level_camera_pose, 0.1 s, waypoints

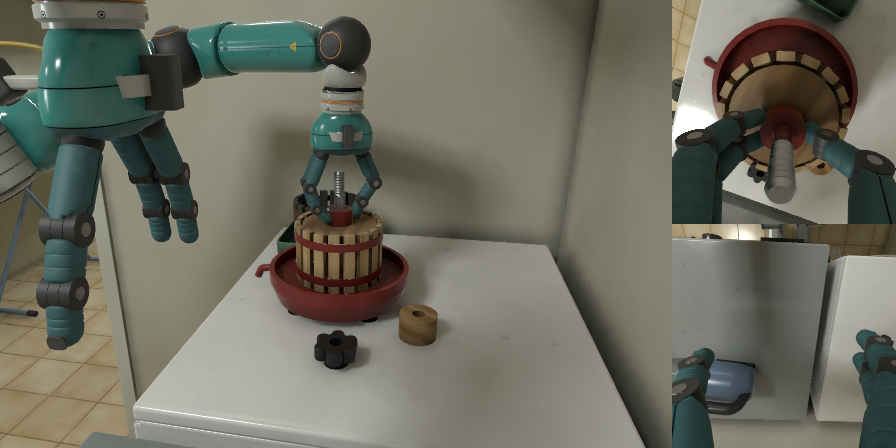R -138 143 316, 0 100 0, 11 0 99, 126, tips 0 -75 146, 12 74 147, -12 74 147. L 6 246 736, -2 100 2, 98 2 22, 30, tips 0 24 145, 12 -24 147, -12 -23 146. Base. Camera 394, 0 34 94, 100 0 0
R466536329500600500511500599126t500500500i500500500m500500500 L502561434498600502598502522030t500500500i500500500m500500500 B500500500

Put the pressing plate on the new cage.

L501562434499600501598501522046t500509500i500490500m500489500
